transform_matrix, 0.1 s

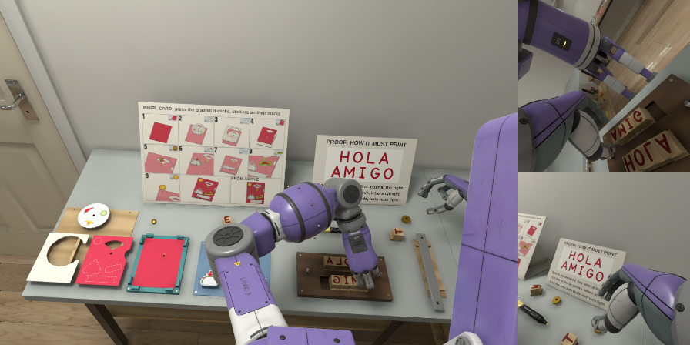R 603 -210 132, 6 49 -87, 98 14 14, 36, tips 15 21 125, 24 72 125, 6 72 125, -10 41 66. L 411 -15 83, 7 -41 -91, 99 14 2, 37, tips 15 -21 124, 23 -73 125, 6 -73 125, -10 -40 66. Base. Camera -17 260 894, 67 -1 -74, 4 -100 5
right matrix: -0.188 0.981 0.057 0.603 0.863 0.137 0.486 -0.210 0.469 0.140 -0.872 0.132; gripper: 0.036; thumb: 0.015 0.021 0.125; index: 0.024 0.072 0.125; middle: 0.006 0.072 0.125; ring: -0.010 0.041 0.066
left matrix: -0.118 0.990 0.074 0.411 0.901 0.138 -0.412 -0.015 -0.418 0.018 -0.908 0.083; gripper: 0.037; thumb: 0.015 -0.021 0.124; index: 0.023 -0.073 0.125; middle: 0.006 -0.073 0.125; ring: -0.010 -0.040 0.066
base: 0.000 0.000 0.000

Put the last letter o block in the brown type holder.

right matrix: -0.188 0.981 0.057 0.603 0.863 0.137 0.486 -0.210 0.468 0.140 -0.872 0.132; thumb: 0.015 0.020 0.125
left matrix: -0.391 0.898 0.203 0.428 0.808 0.441 -0.390 0.024 -0.440 0.012 -0.898 0.083; thumb: 0.015 -0.022 0.124; ring: -0.010 -0.040 0.065
